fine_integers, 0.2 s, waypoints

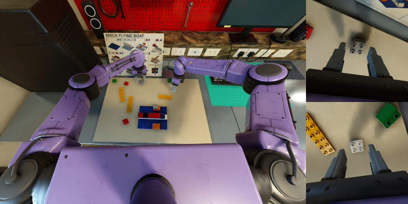R 553 -170 60, -1 0 -100, 90 -43 -1, 48. L 627 81 52, 0 0 -100, 16 -99 0, 47. Base. Head -1 63. Camera 113 -1 683, 45 -1 -89, -2 -100 0
55271,-17038,5954,-26522,-16787,80,4751,62658,8123,5200,-31299,-2537,-5,4749,0,0,0,-225,11016

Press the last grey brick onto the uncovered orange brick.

55272,-17046,5973,-26489,-16948,47,4686,62668,8120,3242,-31302,-2485,-15,4749,3,0,0,-216,10999
